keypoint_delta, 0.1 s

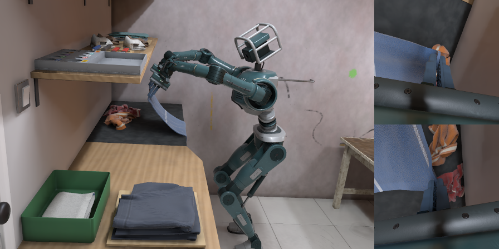R -197 460 2186, -53 85 -3, -85 -53 -5, 3. L -177 472 1950, -54 84 -3, -84 -54 -4, 4. Base. Camera 1516, 2 31 95, 100 -6 0

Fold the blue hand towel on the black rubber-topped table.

R474530499490494499498498500 L476529499491493500498499500
